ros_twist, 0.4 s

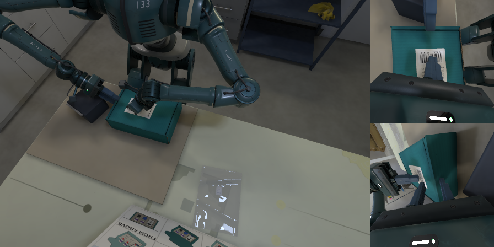R 309 -57 103, 2 80 -60, 1 -60 -80, 36. L 310 37 108, -15 -55 -82, -96 27 0, 0. Base. Camera 687 375 810, -44 -14 -89, -29 96 -1

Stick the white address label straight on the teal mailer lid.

right_twist: {linear: {x: 0.000, y: 0.000, z: 0.000}, angular: {x: 0.00, y: 0.00, z: 0.00}}
right_gripper: {position: 0.036}
left_twist: {linear: {x: 0.000, y: -0.047, z: 0.000}, angular: {x: 0.00, y: 0.00, z: 0.00}}
left_gripper: {position: 0.000}
cmd_vel: {linear: {x: 0.000, y: 0.000}, angular: {z: 0.000}}
